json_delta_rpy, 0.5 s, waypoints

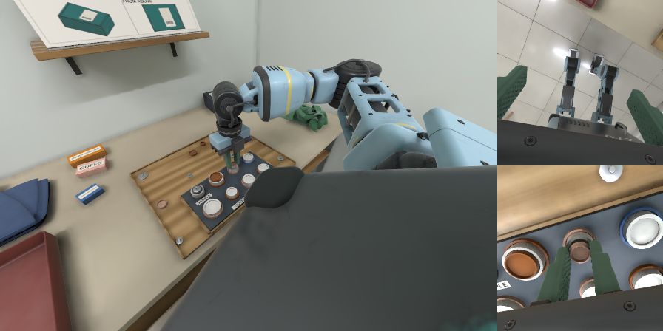R 423 -382 55, 0 1 -100, -33 -94 -1, 22. L 345 122 320, 0 0 -100, 0 -100 0, 110. Base. Head -60 45. Camera 179 -70 437, 36 -61 -71, -86 -51 0

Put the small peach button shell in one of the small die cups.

{"right": {"position": {"x": 0.0, "y": 0.0, "z": -5.7}, "rotation": {"roll": 0.0, "pitch": 0.2, "yaw": 0.0}, "grip": 0.34}, "left": {"position": {"x": 0.1, "y": 0.1, "z": 0.0}, "rotation": {"roll": 0.1, "pitch": 0.0, "yaw": 0.0}}, "base": {"forward": -0.1, "left": -0.8, "turn_left": 0.0}, "head": {"pan": 0.0, "tilt": -0.8}}
